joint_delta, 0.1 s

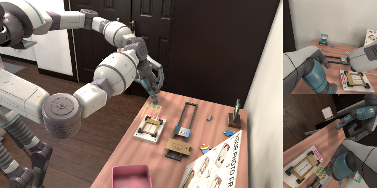R joints 98 11 -76 91 49 -84 -26, 765 145 149, 51 -45 -73, 11 88 -47, 0, tips 21 51 152, 25 65 154, 9 56 79. L joints 81 73 -68 110 79 -32 56, 722 287 143, 6 -66 -74, -99 -11 2, 37, tips 21 -19 153, 21 -98 154, 9 -54 92. Torso joints 473. Base. Camera 878 -799 776, -16 83 -54, 97 22 4

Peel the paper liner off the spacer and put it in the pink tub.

R497542505538514521486500t502513495i502487495m500500500 L501500500501499499501501t500500500i500500500m500500499 B500500500
